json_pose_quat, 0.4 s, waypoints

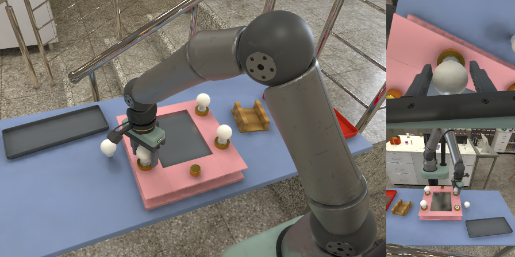R 449 269 963, -1 -1 -100, 87 49 -2, 60. Base. Camera -72 414 1626, 62 -34 -71, -41 -91 8
{"arm": {"position": [0.449, 0.269, 0.963], "rotation": [0.002, -0.506, -0.862, 0.009], "gripper": 0.060}, "base": [0.000, 0.000, 0.000]}

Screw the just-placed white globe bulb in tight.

{"arm": {"position": [0.449, 0.268, 0.963], "rotation": [0.003, -0.060, -0.998, 0.008]}}
